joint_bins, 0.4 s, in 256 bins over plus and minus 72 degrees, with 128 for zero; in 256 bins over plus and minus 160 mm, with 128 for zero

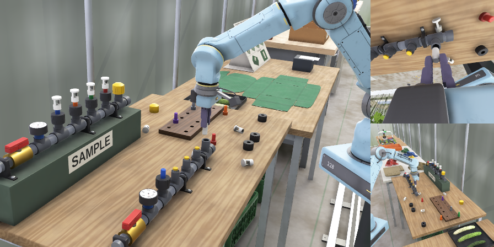R joints -4 40 -26 89 2 66 -1, 609 -121 132, 0 0 -100, -70 -71 0, 14. Torso joints 512. Base. Camera 1078 882 571, -35 -86 -37, -93 36 5

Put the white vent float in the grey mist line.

128 128 129 131 131 124 128 39 128 128 128 128
